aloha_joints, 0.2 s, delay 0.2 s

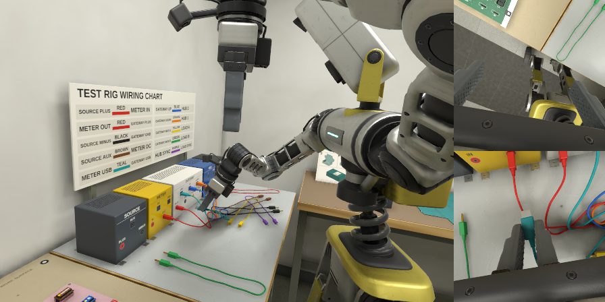R joints 37 35 -52 124 24 -103 69, 434 -158 103, 49 -10 -87, -20 -98 0, 15. L joints 139 54 -102 106 -54 109 -125, 343 242 423, 0 0 -100, 0 -100 0, 110. Torso joints 480. Base. Camera 329 635 453, 5 -98 -20, -100 -7 6
[2.430, 0.946, -1.772, 1.850, -0.942, 1.908, -2.179, 1.00, 0.639, 0.617, -0.903, 2.162, 0.427, -1.795, 1.206, 0.14, 0.480, 0.000, 0.000, 0.000]

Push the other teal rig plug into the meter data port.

[2.430, 0.948, -1.772, 1.852, -0.942, 1.907, -2.179, 1.00, 0.728, 0.588, -0.852, 1.889, 0.464, -1.680, 1.115, 0.00, 0.480, 0.000, 0.000, 0.000]
